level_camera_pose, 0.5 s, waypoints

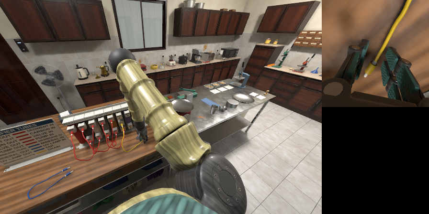R -157 824 614, 4 100 7, -84 0 54, 36. Base. Head -54 36. Camera 844, 0 59 80, 100 0 0
R461706403504600507416500554036 B500500500 E500500

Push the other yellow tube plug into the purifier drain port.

R461706403504600507416500554000
